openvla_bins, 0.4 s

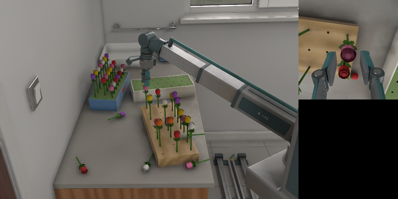R -20 -92 1730, -5 88 47, -35 -46 82, 35. Base. Camera 983, -3 -87 -49

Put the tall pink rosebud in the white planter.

129 141 135 128 128 128 94 128 128 128
